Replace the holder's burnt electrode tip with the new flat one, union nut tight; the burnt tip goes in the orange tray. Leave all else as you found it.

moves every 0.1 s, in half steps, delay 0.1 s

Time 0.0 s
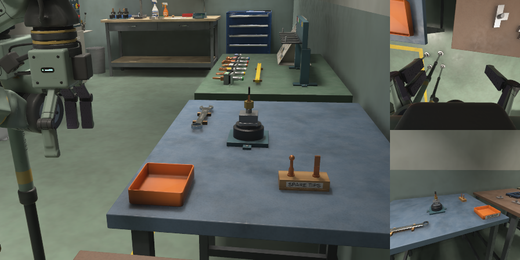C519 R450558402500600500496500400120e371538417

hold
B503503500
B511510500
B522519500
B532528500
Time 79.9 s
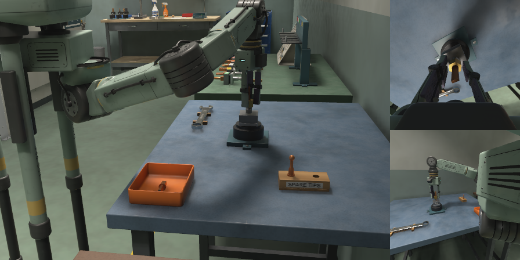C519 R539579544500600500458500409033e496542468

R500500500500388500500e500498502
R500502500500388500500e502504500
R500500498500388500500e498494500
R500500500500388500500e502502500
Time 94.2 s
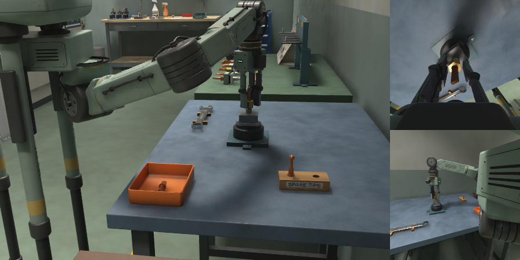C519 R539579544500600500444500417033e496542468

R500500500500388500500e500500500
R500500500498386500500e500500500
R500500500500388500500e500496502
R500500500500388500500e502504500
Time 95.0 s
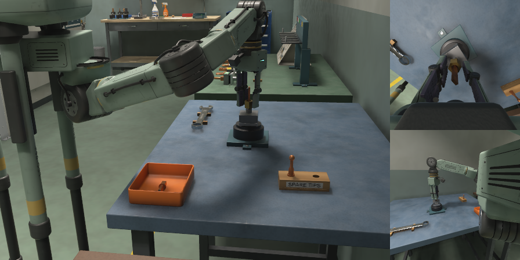C519 R539579544500600500584500445033e496543468

R500500500500386500500e500500500
R500500500500386500500e498496500
R500500500500390500500e502508499
R500500500500390500500e498496500
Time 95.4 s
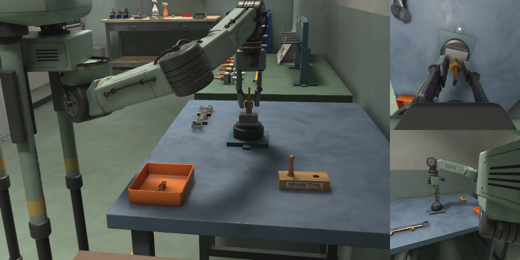C519 R539579544500600500598500522033e496542468

R500500500500386500500e500502500
R500500498500386500500e498496500
R500500500502388500500e500500500
R500500500500388500500e502502500
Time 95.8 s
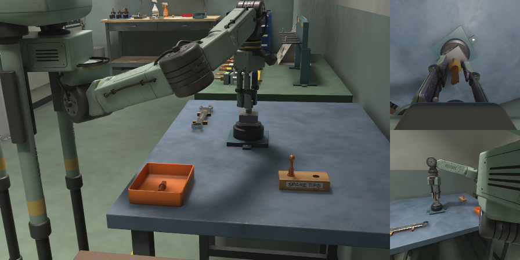C519 R539580544500600500552500585033e496542468

R500500500500390500500e498498500
R500500500500386500500e502504500
R500500500500394500500e496492499
R500500502500426500500e494488499
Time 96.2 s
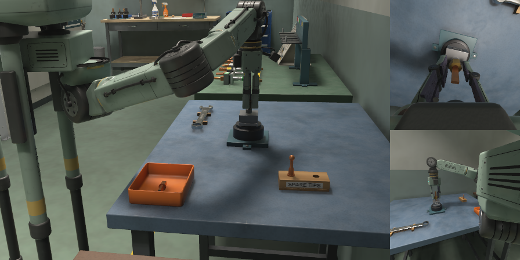C519 R539580544500600500477500597033e496542468

R500500500500462500500
R500500500500486500500
hold
hold
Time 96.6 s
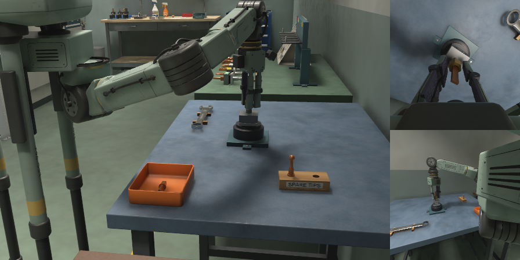C519 R539580544500600499460500592033e496541468

R500500500500500500467
hold
hold
hold
hold
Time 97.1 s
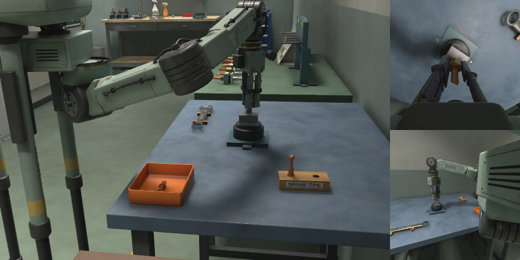C519 R539580544500600499460500592024e496542468

hold
hold
hold
R500500500500544500500e492484498
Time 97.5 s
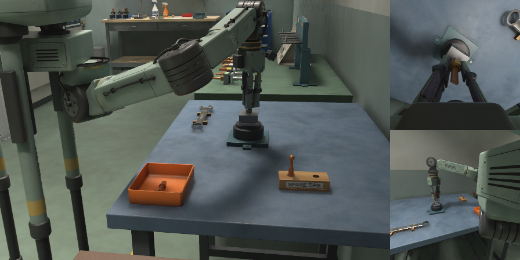C519 R539580544500600500460500592023e496542468

R500500500500590500500
R500500500500612500500e480460499
R500500500500612500500
R500500500500612500500e490482500
